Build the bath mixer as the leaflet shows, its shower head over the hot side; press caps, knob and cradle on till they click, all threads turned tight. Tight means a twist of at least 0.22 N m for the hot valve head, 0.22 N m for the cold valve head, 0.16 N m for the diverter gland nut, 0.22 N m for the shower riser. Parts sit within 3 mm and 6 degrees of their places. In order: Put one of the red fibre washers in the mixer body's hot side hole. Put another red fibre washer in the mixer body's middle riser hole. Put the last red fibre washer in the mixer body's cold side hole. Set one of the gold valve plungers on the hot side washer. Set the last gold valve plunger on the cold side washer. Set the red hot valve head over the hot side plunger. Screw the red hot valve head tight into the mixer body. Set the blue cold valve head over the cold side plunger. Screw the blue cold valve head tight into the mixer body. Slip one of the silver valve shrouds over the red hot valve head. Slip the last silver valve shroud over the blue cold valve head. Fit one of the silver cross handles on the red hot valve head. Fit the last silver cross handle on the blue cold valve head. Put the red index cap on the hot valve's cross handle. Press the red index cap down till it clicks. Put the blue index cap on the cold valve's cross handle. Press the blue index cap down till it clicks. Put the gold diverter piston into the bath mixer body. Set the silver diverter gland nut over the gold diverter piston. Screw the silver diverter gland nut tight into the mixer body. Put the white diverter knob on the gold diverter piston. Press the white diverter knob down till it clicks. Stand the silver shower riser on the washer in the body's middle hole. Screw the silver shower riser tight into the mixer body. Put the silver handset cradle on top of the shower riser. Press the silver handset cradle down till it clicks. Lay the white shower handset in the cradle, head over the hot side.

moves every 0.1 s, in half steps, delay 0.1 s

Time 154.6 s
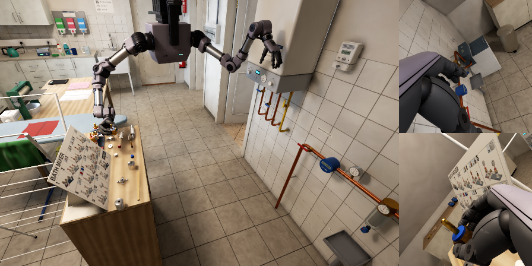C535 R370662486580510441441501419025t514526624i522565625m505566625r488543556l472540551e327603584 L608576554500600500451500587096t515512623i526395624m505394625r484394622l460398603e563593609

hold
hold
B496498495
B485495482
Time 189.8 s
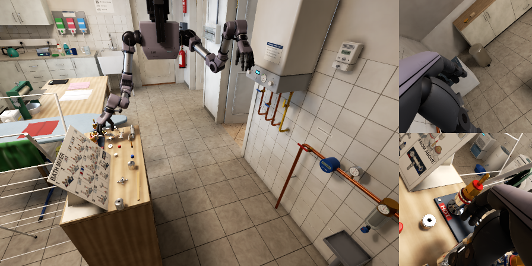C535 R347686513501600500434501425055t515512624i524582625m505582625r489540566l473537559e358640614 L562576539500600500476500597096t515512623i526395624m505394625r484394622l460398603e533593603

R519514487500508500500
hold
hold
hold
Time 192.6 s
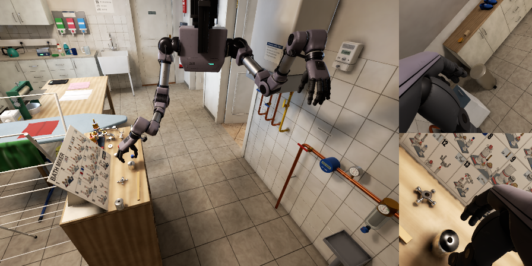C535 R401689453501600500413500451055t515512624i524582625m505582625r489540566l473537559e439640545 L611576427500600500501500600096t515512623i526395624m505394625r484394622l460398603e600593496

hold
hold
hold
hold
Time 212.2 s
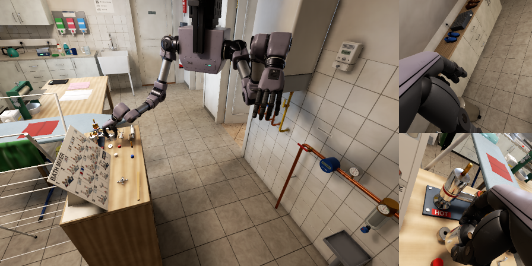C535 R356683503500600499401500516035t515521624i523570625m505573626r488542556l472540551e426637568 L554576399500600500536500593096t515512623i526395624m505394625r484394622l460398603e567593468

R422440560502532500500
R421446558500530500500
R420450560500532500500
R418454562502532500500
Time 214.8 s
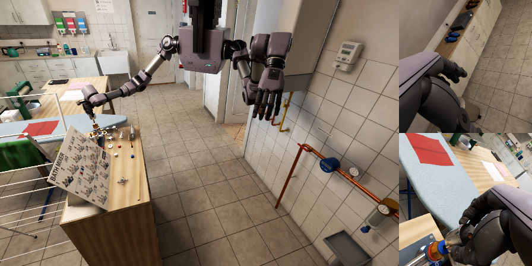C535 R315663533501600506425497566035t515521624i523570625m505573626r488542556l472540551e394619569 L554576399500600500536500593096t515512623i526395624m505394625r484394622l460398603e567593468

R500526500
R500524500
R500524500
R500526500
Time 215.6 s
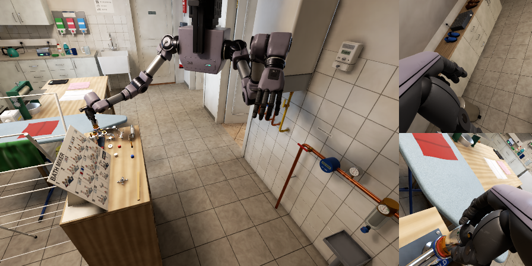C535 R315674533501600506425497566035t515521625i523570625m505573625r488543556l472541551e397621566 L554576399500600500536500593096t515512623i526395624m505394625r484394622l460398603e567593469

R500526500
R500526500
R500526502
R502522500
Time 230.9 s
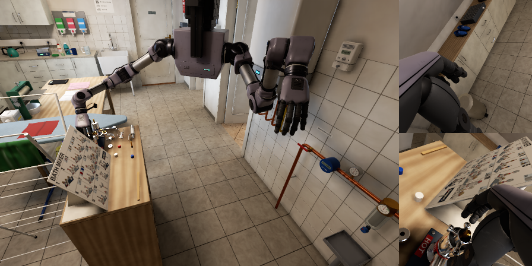C535 R331675491504600499536498407062t515509625i524586625m505586625r489540565l473537559e374603565 L564576378500600500528500596096t515512623i526395624m505394625r484394622l460398603e572593448

Ri500501500r500500501l500500501
R500496502
R500474500
R506454502498496500500
R538460507486478502500
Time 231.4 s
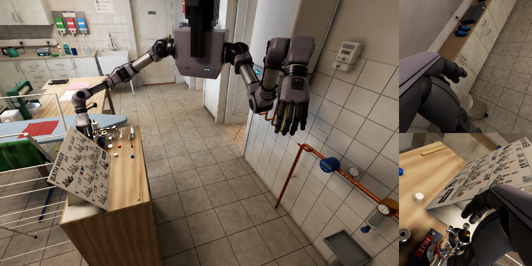C535 R331672491504600499537498407064t515507625i524586625m505587626r489540566l473537560e372599568 L564576378500600500528500596096t515512623i526395624m505394625r484394622l460398603e572593448

R576484513476460506500
R600504517470450506500
R604512517468446506500
R604514519466444506500
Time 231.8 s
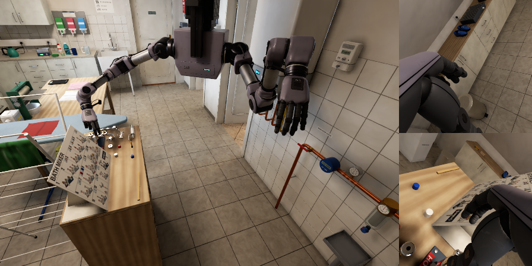C535 R344669493502599486558488419064t515507625i524586625m505587626r489540566l473537560e370590577 L564576378500600500528500596096t515512623i526395624m505394625r484394622l460398603e572593448

R606516519466444508500
R604516519466444508500
R606518519466444506500
R602518517466444506500
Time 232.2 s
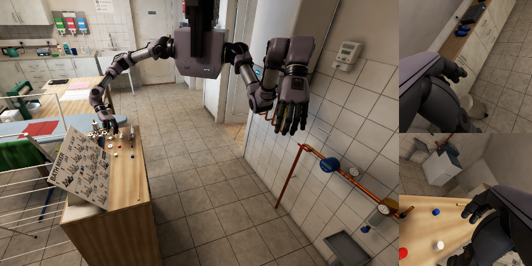C535 R369672497507592462588476458064t515507625i524586625m505587626r489540566l473537560e370587583 L564576378500600500528500596096t515512623i526395624m505394625r484394622l460398603e572593448

R600516517468446508500
R600516517468446508500
R594516515470448506500
R578514511474456504500
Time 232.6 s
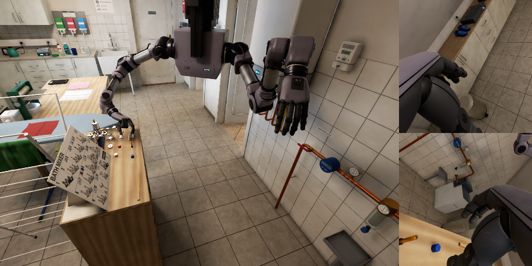C535 R387675499517584448597477495064t515507625i524586625m505587626r489540566l473537560e374593585 L564576378500600500528500596096t515512623i526395624m505394625r484394622l460398603e572593448

R554510507482470504500
R526504504492484502500
hold
R500500498500500500500
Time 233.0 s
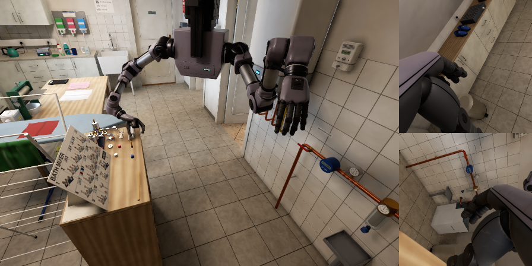C535 R400677501528576442596481521064t515507625i524586625m505587626r489540566l473537560e379601587 L564576378500600500528500596096t515512623i526395624m505394625r484394622l460398603e572593448

hold
R500500500
hold
B501493495
B503481487
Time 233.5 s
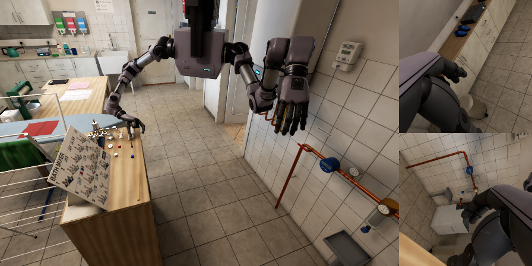C535 R400677500528577442596481521064t515507625i524586625m505587626r489540566l473537560e379601588 L564576378500600500528500596096t515512623i526395624m505394625r484394622l460398603e571593448

B506466477
B508454469
B510446464
B511439459
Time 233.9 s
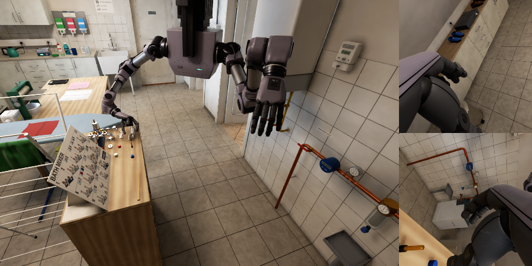C535 R385677508524577440597481515064t515507625i524586625m505587626r489540566l473537560e369601596 L542576376500600500533500594096t515512623i526395624m505394625r484394622l460398603e553593445

B511437458
B510438458
B509443462
B508452467
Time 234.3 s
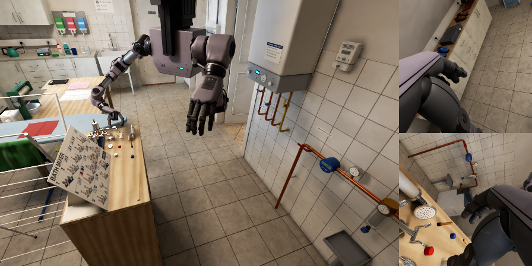C535 R351677528516577438598481502064t515507625i524586625m505587626r489540566l473537560e346601620 L489576376500600500546500589096t515512623i526395624m505394625r484394622l460398603e505593444

B507464475
B504477484
B502490494
hold
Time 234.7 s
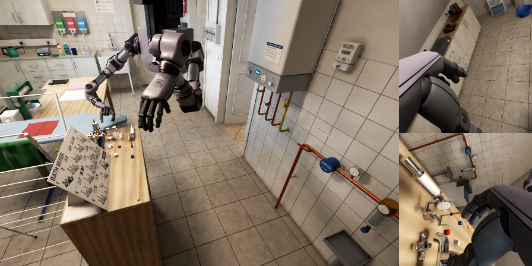C535 R336676540512577437598481495064t515507625i524586625m505587626r489540566l473537560e338601629 L463577379500600500551500586096t515512623i526395624m505394625r484394622l460398603e488593445

hold
hold
hold
hold
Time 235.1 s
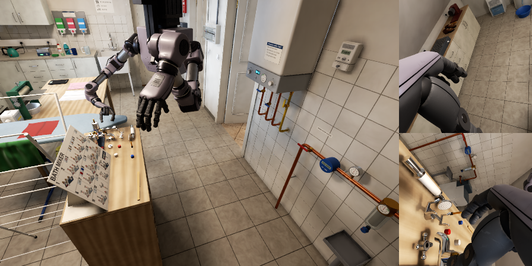C535 R337677539512577437598481496064t515507625i524586625m505587626r489540566l473537560e339601629 L464576379500600500551500586096t515512623i526395624m505394625r484394622l460398603e489593445

R500528500t500501500i500498500m500498500
R499560502t500505500i500495500m500495500
R502588501t500508500i499492500m500491500
R499598502t500511500i499490500m500490500
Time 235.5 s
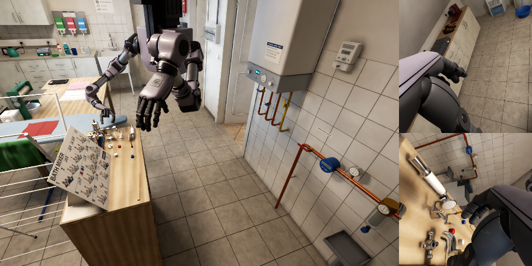C535 R337685540512576437598480496059t515510625i524583625m505583626r489540566l473537560e346612625 L464576379500600500551500586096t515512623i526395624m505394625r484394622l460398603e489593445

R502588501t500511500i499489500m500489500
R502564501t500510500i499489500m500489500
R501534502t500510500i499489500m500489500
Rt500509500i500495500m500494500
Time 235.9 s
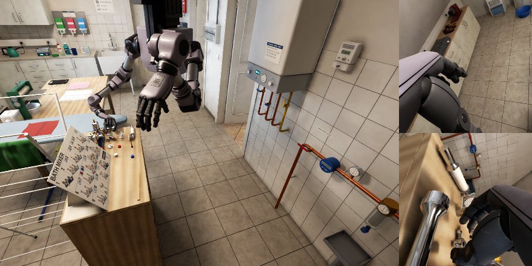C535 R337701540513576436598480496033t515522625i523570625m505570626r489540566l473537560e353623616 L464576379500600500551500586096t515512623i526395624m505394625r484394622l460398603e489593445

Rt500504500i500495500m500496500
Ri500499500
R499502498t500504499i500496499m500496499r500500499l500500499
R501504483t500501500i500499500m500499500r500500499l500500499
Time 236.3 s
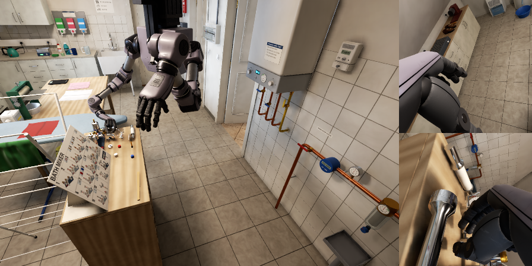C535 R337702540512577437598481496022t515528625i522565625m505564626r489540566l473537560e353623616 L464576379500600500551500586096t515512623i526395624m505394625r484394622l460398603e489593445

R505508467t500502500r500501500l500501500
R507510459m500501500r500500501l500500501
R506510461
R503508468
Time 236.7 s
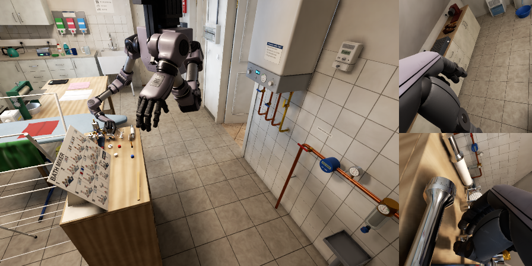C535 R338703535512576437598481496019t515530624i522564625m505563626r489540566l473538559e355627612 L464576379500600500551500586096t515512623i526395624m505394625r484394622l460398603e489593445

R505506474
R504504484
hold
R500502500t501499500
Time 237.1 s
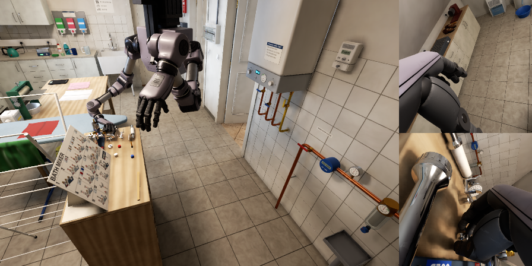C535 R338704529512576437598481496018t514531624i522564626m505563625r489540566l473537560e356630607 L464576379500600500551500586096t515512623i526395624m505394625r484394622l460398603e489593445

hold
Rm500501501
hold
Rm500501500
Rt501502500i500496500m500497500
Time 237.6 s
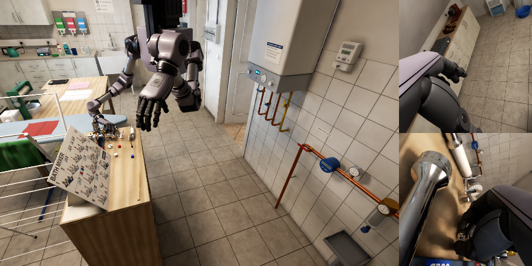C535 R338704529512577437598481496018t514530624i522564626m505564626r489540566l473537560e356630607 L464576379500600500551500586096t515512623i526395624m505394625r484394622l460398603e489593445

Rt501504500i499494500m500494500
Rm500495500
Rt501504501i499494500m500494500
Rt501504500i499494500m500494500
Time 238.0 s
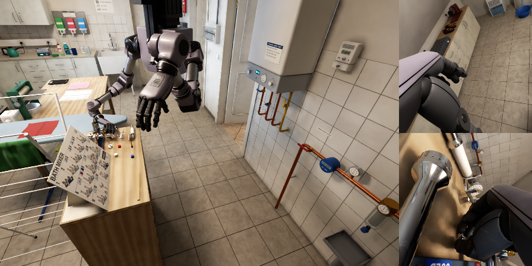C535 R338704529512577437598481496010t515533624i521558626m505559626r489540566l473537560e356630607 L464576379500600500551500586096t515512623i526395624m505394625r484394622l460398603e489593445

Rt500505500i499494500
Rt500506499i500495499m500501499
Rt500505500
R500500508t500501499m500498499
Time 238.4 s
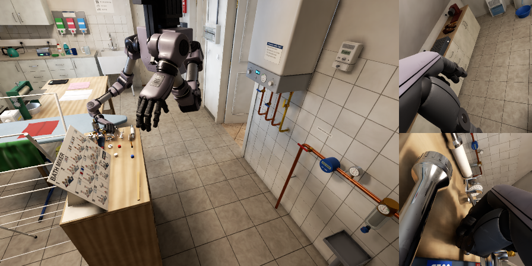C535 R338705529512577437598481496000t515539624i521552625m505556625r489540566l473537560e356630607 L464576379500600500551500586096t515512623i526395624m505394625r484394622l460398603e489593445

R504500522t501504498i500497499m500494499r500500498l500500498
R505500534t501504498i500496499r500500497
R506500536t501505499m500496499r500500497l500500497
R508500535t501505499r500500497l500500497
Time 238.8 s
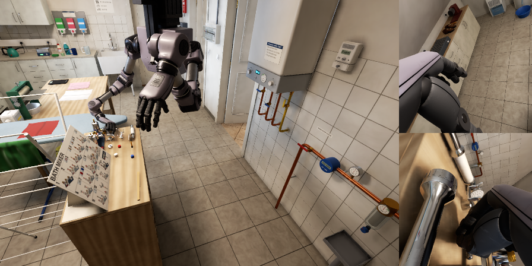C535 R339704534512577437598481496000t515540623i521551625m505551624r489540564l473537558e356628610 L464576379500600500551500586096t515512623i526395624m505394625r484394622l460398603e489593445

R508500535r500500497
R508500537i500496499m500498500r500500497l500500498
R505498534r500500497l500500498
R505498526t500502499i500497499m500499500r500501497l500501498
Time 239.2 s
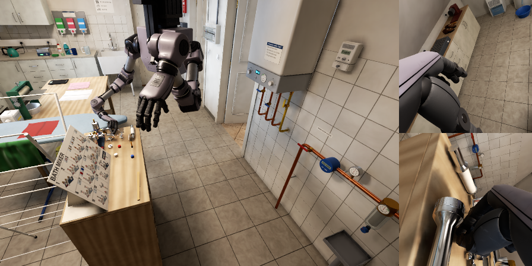C535 R341704541512577437598481496000t515541624i521551626m505550624r489540561l473537555e356625617 L464576379500600500551500586096t515512623i526395624m505394625r484394622l460398603e489593445

Rr500501499
R501500502r500501500
Rl500501500
Rr500500501l500500501
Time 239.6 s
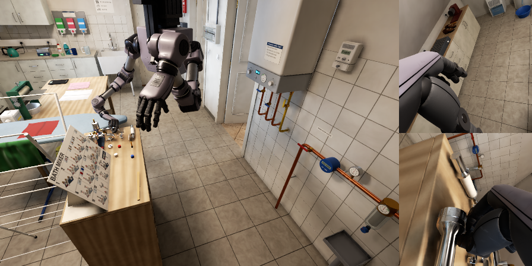C535 R341704544512577437598481496000t515540624i521550625m505550624r488541559l473538554e355623620 L464576379500600500551500586096t515512623i526395624m505394625r484394622l460398603e489593445

Rt501502500i500500499m500501500r500500501
Rt501496500i501506500m500507500r500499503l500499503
R500498500t500490501i501513501m500513501r500499505l500499504
Rt500488501i501514501m500514501r500499505l500499505
Ri501510500r500500504
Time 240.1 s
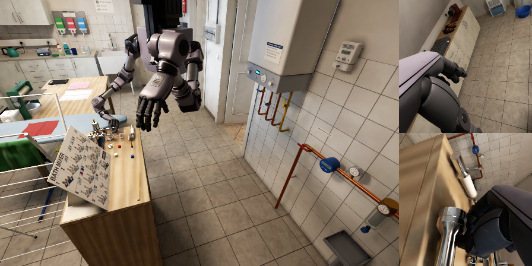C535 R341704544512577437598481496009t515534624i521559626m505559625r489540563l473538557e355623620 L464576379500600500551500586096t515512623i526395624m505394625r484394622l460398603e489593445

Rt500496500
R500492500
R500478500m500501500
R498460501
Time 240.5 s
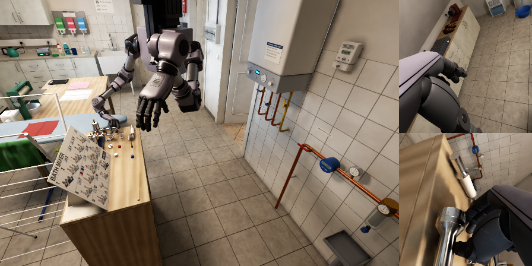C535 R341703544512577437598481496022t515528624i522565625m505565625r489540566l473537560e354622621 L464576379500600500551500586096t515512623i526395624m505394625r484394622l460398603e489593445

R498442501
R500436500
R502446499
R502464499
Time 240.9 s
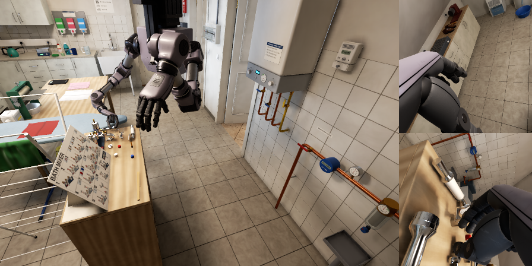C535 R341693544512577437598481495023t515528624i522566625m505566625r489540566l473537560e350614627 L464576379500600500551500586096t515512623i526395624m505394625r484394622l460398603e489593445

hold
hold
hold
R500500500
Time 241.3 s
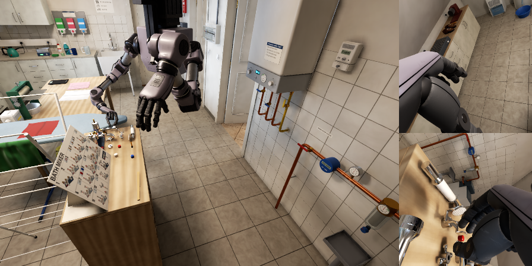C535 R341688544512577437598481496023t515528624i522566625m505566625r489540566l473537560e347610629 L464576379500600500551500586096t515512623i526395624m505394625r484394622l460398603e489593445

B499501500
B491503500
B478507500
B463512499
B451516499
